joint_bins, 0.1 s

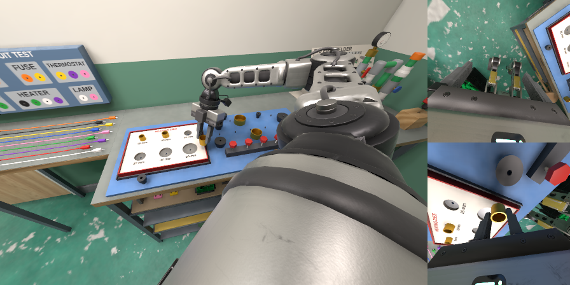R joints 64 87 -74 112 -79 74 -66, 351 -353 841, 0 30 -95, -100 3 1, 32. L joints 115 40 -86 111 116 -102 74, 360 136 1057, 0 0 -100, 0 -100 0, 110. Torso joints 341. Base. Head -53 46. Camera 88 -65 1215, 42 -56 -72, -80 -60 0

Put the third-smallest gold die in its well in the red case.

131 113 131 107 127 139 111 51 128 128 128 128 128 128 128 255 128 128 128 128 128 128
